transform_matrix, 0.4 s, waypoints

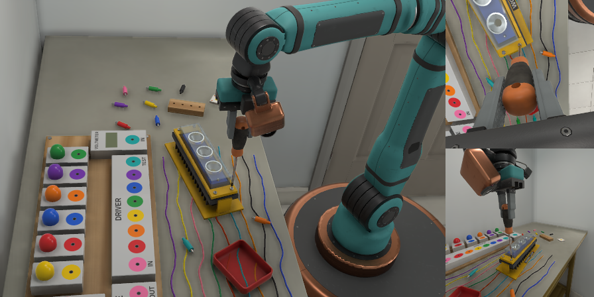R 541 194 230, 0 0 -100, -100 -7 0, 30. Camera 772 1084 971, -17 -74 -65, -99 13 10
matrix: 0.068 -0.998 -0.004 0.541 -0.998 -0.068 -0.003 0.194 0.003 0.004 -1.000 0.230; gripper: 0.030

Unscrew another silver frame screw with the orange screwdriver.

matrix: -0.826 -0.564 0.001 0.542 -0.564 0.826 0.002 0.193 -0.002 0.001 -1.000 0.230; gripper: 0.021
